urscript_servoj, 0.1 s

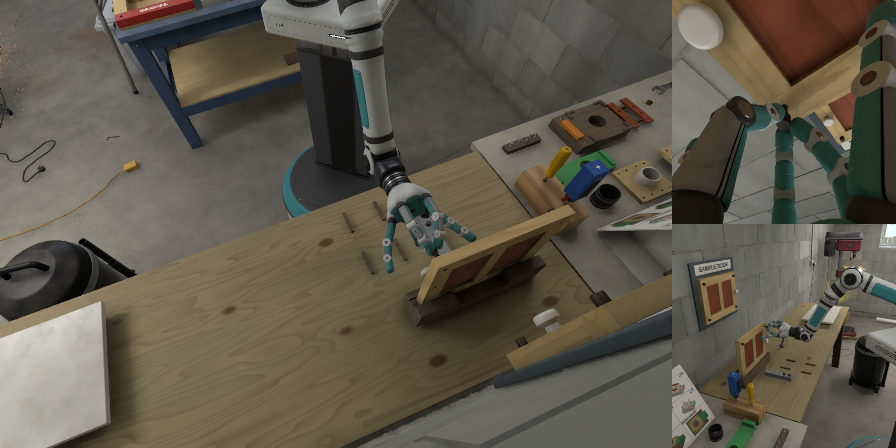R joints -42 63 90 -1 -65 1, 649 545 266, 73 69 2, -2 -2 100, 10, tips 0 -13 146, 97 -31 142, 8 11 146, -8 11 146, -89 -29 145. Torso joints 812. Base. Camera 994 539 906, -43 -26 -86, -41 91 -7
servoj([-0.7402, 1.0959, 1.5784, -0.0193, -1.1282, 0.0103])
rq_move(239)
set_thumb([0.000, -0.013, 0.146])
set_index([0.097, -0.031, 0.142])
set_middle([0.008, 0.011, 0.146])
set_ring([-0.008, 0.011, 0.146])
set_little([-0.089, -0.029, 0.145])
set_torso([0.812])
set_base([0.000, 0.000, 0.0000])

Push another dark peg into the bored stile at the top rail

servoj([-0.7411, 1.1023, 1.5604, -0.0181, -1.1165, 0.0099])
rq_move(255)
set_thumb([0.000, -0.007, 0.143])
set_index([0.100, -0.032, 0.140])
set_middle([0.004, 0.007, 0.144])
set_ring([-0.004, 0.006, 0.143])
